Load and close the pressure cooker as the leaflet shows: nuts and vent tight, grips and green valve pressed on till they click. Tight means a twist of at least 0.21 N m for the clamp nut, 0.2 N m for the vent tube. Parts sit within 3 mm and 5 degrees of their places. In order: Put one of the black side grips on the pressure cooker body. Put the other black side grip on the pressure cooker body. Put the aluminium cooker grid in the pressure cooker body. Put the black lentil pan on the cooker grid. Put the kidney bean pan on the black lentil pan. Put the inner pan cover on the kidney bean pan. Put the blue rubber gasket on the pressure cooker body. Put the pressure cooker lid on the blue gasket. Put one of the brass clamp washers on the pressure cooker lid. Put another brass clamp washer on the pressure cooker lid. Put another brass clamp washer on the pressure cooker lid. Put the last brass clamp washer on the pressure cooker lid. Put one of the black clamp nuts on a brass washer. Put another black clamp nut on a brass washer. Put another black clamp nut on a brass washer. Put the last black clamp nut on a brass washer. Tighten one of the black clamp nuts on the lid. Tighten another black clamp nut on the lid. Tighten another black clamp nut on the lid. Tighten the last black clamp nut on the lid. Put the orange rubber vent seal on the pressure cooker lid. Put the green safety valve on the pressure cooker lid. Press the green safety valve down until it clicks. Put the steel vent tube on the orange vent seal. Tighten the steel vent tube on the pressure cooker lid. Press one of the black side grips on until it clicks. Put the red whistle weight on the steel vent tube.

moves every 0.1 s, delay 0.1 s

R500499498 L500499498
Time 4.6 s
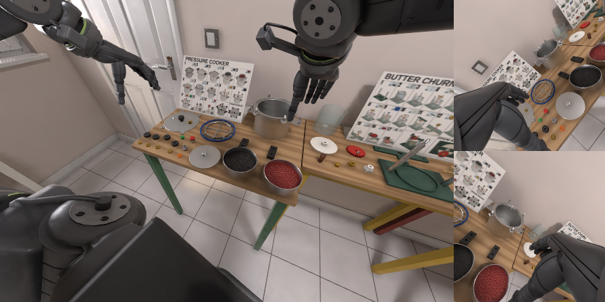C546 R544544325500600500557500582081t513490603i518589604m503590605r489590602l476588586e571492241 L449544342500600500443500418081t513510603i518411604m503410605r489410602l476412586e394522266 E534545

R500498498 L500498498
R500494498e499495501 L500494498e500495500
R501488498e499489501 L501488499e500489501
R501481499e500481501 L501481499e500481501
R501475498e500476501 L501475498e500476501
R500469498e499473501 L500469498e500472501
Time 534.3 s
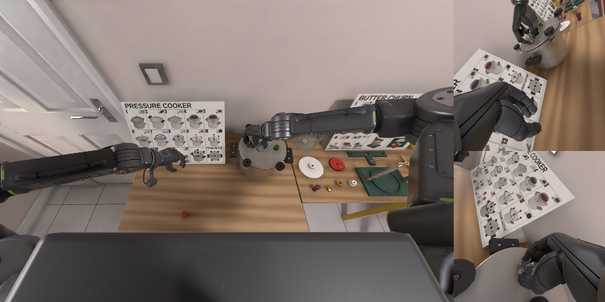C559 R528631337501600498446502584017t512525604i521555605m505555605r492536547l482535543e604551295 L457632312501600500429501430016t513475605i520446606m506446606r492467556l482467550e379562261 E500558

R500499500502563500500t501508498i499496499m500497499e468513521
R500499500502541500500t500501499i501500500m500501500
R501499500501509500500t499500500i501501500
R501499500501474499500t500500499i500502500m500502500e513488493
R502500499500447500500t501500500i500503500m500503500
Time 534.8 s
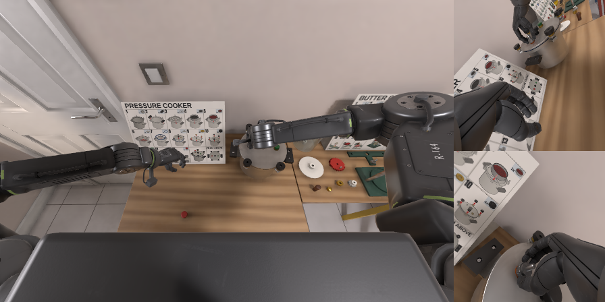C559 R529631337500600499503501600021t512522604i521555605m505555604r492536547l482535543e597558299 L457632312501600500429500430016t513475605i520446606m506446606r492467556l482467550e380562261 E500558

R502500498500432500500t500499499i500504500m500504500e522469486 Le500499501
R502499498500434501500t500499500e513468491
R501498499500449501500i500503500e505473496 Le500503499
R500497500500465502500t500498500m500501500r500499504l500499501
R500498500500476502500t500498500m500501500r500499503l500498504
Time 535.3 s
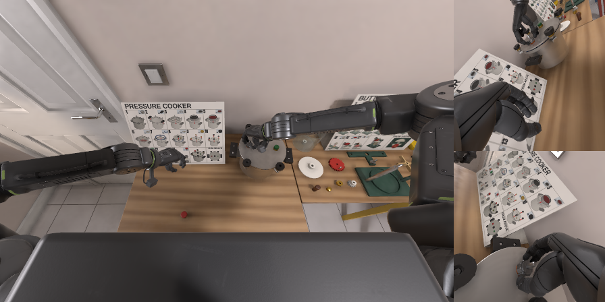C559 R528631337501600499432502573027t513520604i521560605m505559604r492536547l482535543e603549295 L457633312500600500429500430016t513475605i520446606m506446606r492467556l482467550e379562261 E500558

R500498500500481501500i499500500m500501501r500499506l500499503
R500499499500483501500t500499501r500499504l500499505
R500499497499482500500r500499504e471465513
R500499499500483500500r500500502l501500503e475474511
R500499501501483500500
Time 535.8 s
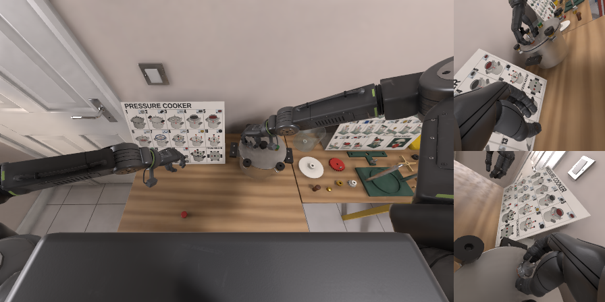C559 R528631337500600498414501551030t512518605i520560605m505560605r492534554l482533549e598539298 L457633312500600500429500430016t513475605i520446606m506446606r492467556l482467550e379562260 E500558

R500499502502477500500m501501500r500500501e522542491
R501500500500466500500l500500501
R504499499500455501500
R504498498499444502500
R502498498500435502500t500501500i500499500m500498500
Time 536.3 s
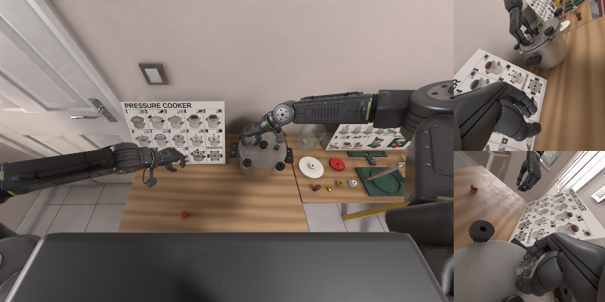C559 R528631338502600499401502513030t512518605i520560605m506561605r492534556l482533550e601550296 L457632312500600500429500430016t513475605i520446606m506446606r492467556l482467550e379562260 E500558

R499499498499429502500e461528521
R498499498500427502500t500502500e449515527
R498499499499444501500t500505500i500496500m500495500
R499499499500469501500t500506500i500496500m500495500
R501499499500506499500t500504500i500496500m500495500e501497500
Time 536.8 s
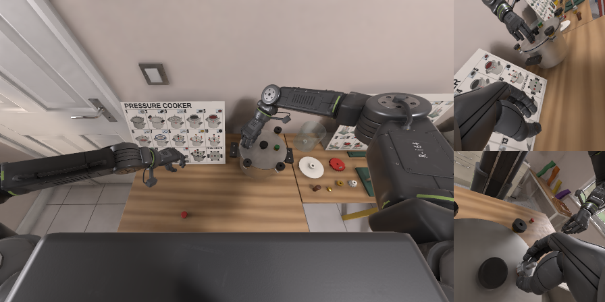C559 R529631337500600499427499431023t513522605i520558605m506557606r492534556l482533550e590561302 L457632311500600500429500430016t513475605i520446606m506446606r492467556l482467550e380562260 E500558

R502500499501538499500t500502499i500499500m500499499
R502500499501561499500t501508497i500497499m499497498r500500498l500500499e542486479
R502500499501571499500t502514495i499494498m499494497l500500498
R502499499500567500500t502514496i499493498m499493498r500500497l501500498
R501498499500559501500i499492498m500492498l501500498e520467489
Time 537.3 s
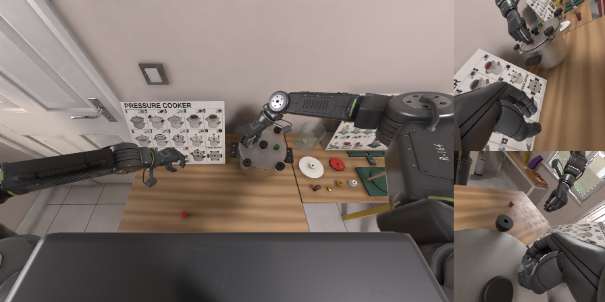C559 R528631338502600500402502482017t513526603i520557605m505555605r492534554l482533549e597557299 L457632311501600500429500430016t513475605i520446606m506446606r492467556l482467550e379562260 E500558

R500498499501551502500r500500498l501500498
R500499500502544501500r500500498l500500498
R500498498501536502500t501513496i498492498r500500498l500500498
R499498497500530502500e492480503
R499498497499527502500m500496498r500500498l500500498
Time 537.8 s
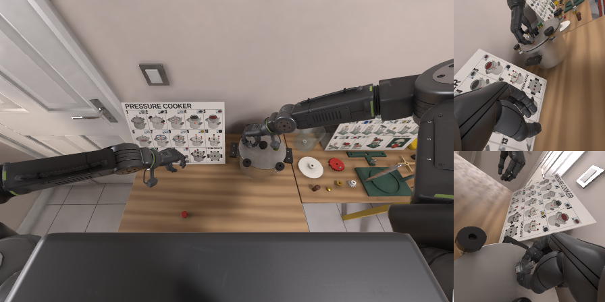C559 R529632338501600500411501546017t514525604i520556605m505553605r492534551l482533546e598541299 L457633312500600500429501430016t513475605i520446606m506446606r492467556l482467550e379563261 E500558

R500499498500527501500t500512496i499494498m500496498r500500498
R501498499501528500500t502515495i499494498l500501498
R501499499501538499500m500495497r500501498
R500499500501552499500t503513496e502539498
R500498500501566500500m500494498l500501499e488535507
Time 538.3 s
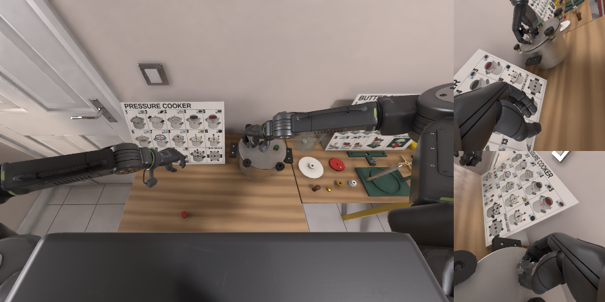C559 R528631337501600499437502577017t511526604i520556605m505555605r492534548l482534543e604550295 L457633311500600500429500430016t513475605i520446606m506446606r492467556l482467550e379563260 E500558

R500498500502572500500t503513496r499501499e470523519
R500498500502559500500t503514496e467511521
R500498500502537500500t504514496r500501500
Rt506514495r500501500
Rt508515496
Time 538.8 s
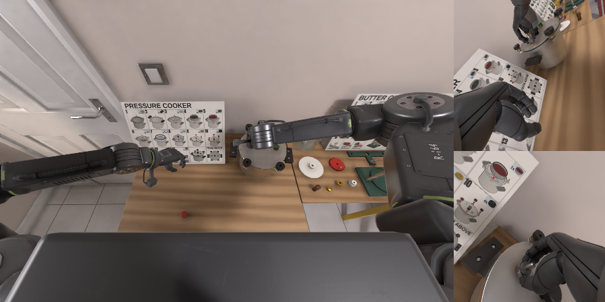C559 R529631337500600499508501600016t509525604i520554604m505553604r492535547l482535543e597558299 L457632312500600500429500430016t513475605i520446606m506446606r492467556l482467550e379562261 E500558

hold
hold
Rt505510497i499496499m500498499 L510498503500496500500t500503500i500498500m500498500
R499497500t501502500i500499500m500499500 L520497507500492500500t500502500
R499488500t500499500i500501500m500501500e497486503 L533495511500486501500t500505500i500495500m500495500
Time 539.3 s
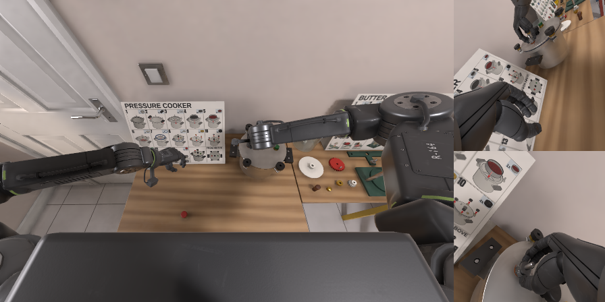C559 R529631337500600500511500599017t509524604i520555605m505553604r492536547l482535543e596558300 L458632312500600500430500429018t512476605i520445606m506445606r492467556l482467550e379563261 E500558

R500479499e498477503 L541493514500482500500t500501500i500499500m500499500
R504473498i500501500m500501500e503473500 L545492515500478500500t500506500i500495500m500495500
R509473497t501499500i500502500m500502500r500499501l500500501e510476495 L544492515501476500500t500501500i500499500m500499500
R518472497t502493500i500508500m500508500r500498503e518478489 L541492514501476500500t500505500i500495500m500495500
R526470498t503497500i500504500m500504500r500499505l500498504 L539492513501476500500
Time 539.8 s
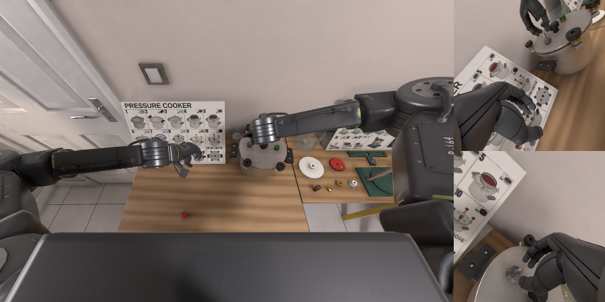C559 R530623337500600500510500599020t509523604i520557605m505555604r492535548l482535543e597551300 L474630318500600499451499413028t512481605i520441606m506441606r492467556l482467550e389571275 E500558

R534471502t502493501i500508501m500508501l500499503 L538493512501476500500e543514541
R538475506t502497501i500504501m500504501r500500502l501499505 L538494511500476500500e548498547
R543485509t501492500i500508500m500508500r500500502 L537494510500476500500e556463559
R547495509500501500500t501499500i500502500m500502500l501499502 L535493511500476501500e564438562
R553507505t500494500i500506500m500506500r500500502l500500501 L532493513501476501500e572425556
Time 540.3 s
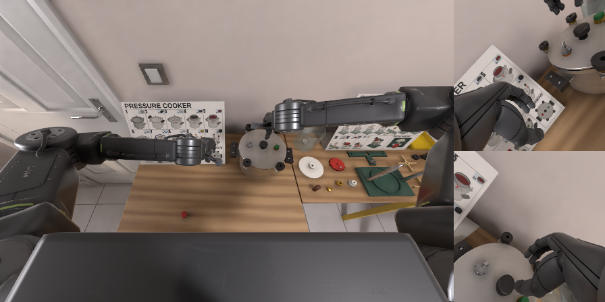C559 R544613339500600500510500599040t512514605i520567605m506565605r492534553l482533549e607545291 L489628322501600499482499402034t512484605i520437606m506437606r492467556l482467550e407574293 E500558

R557517498t500498500i500502500m500502500r500500502l500500501 L531493513501475502500e576428544
R558527489t500492500i500507500m500507500 L531492513501475501500e577440530
R554535482500501500500t500498500i500502500m500502500 L533492513500475501500e576454519
R544540478t500493500i500506500m500506500 L535491513500475501500e571465511
R532542479t500490500i500510500m500510500 L538492514500476500500e572472504
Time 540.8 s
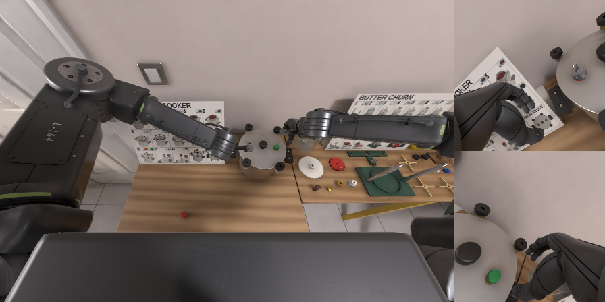C559 R565622337500600500512500599051t512508605i520573605m506571605r492534555l482533550e620548276 L502625328500600500516500401034t512484605i520437606m506437606r492467556l482467550e435548310 E500558

R519540483t500486499i500514499m500514500 L541492515501476500500e571477499
R510535488i500508500 L545492517501477500500e570484494
R504523493 L546491517501480500500e564491491
L545491515500485500500e555497489
R499504498 L535495511
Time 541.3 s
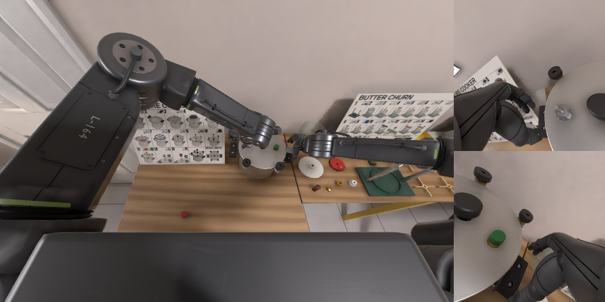C559 R572636332500600499512501599079t512494604i520586605m506585605r492534555l482533550e623554270 L519623334499600500546500411034t512484605i520437606m506437606r492467556l482467550e463540310 E500558

L524499507500496499500
L512502503
L505501501501500499500
hold
hold
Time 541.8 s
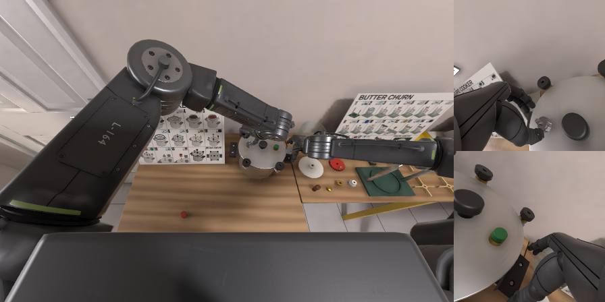C559 R572637332500600499512501599079t512493604i520586606m506585605r492534555l482533550e623555270 L528622337500600500551500414034t512484605i520437606m506437606r492467556l482467550e474541308 E500558

hold
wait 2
L497500499
R498498499 L496500499
hold
hold
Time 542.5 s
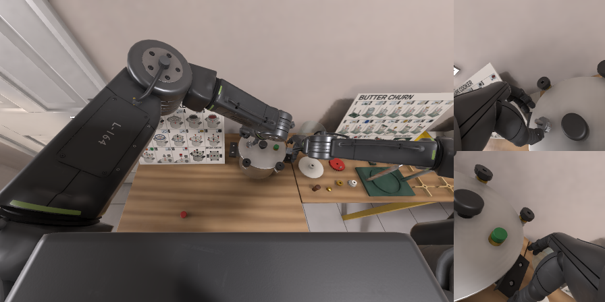C559 R572637332500600499512501599079t512493604i520586606m506585605r492534555l482533550e623554270 L527622337500600500550500414034t512484605i520437606m506437606r492467556l482467550e474541308 E500558

hold
hold
R498510499 L499505498t500498500i499502500m500502500
R498520498 L499512498
R498524498500500499500 L499518498e503518501
R498521498t500505501i500499500m500497500 L499520498e502520501
